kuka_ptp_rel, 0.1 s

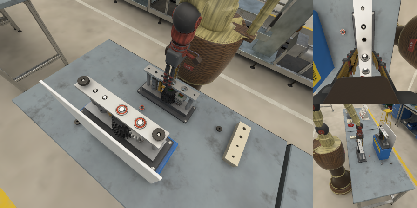R joints 0 1 44 112 1 24 89, 427 2 182, 0 0 -100, -100 0 0, 45. Torso joints 416. Base. Camera 839 164 675, -46 -24 -86, -58 81 8

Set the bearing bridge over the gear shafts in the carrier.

PTP_REL {A1 0.00, A2 0.25, A3 0.16, A4 -0.13, A5 0.01, A6 -0.28, A7 -0.01}
GRIP(35.8)
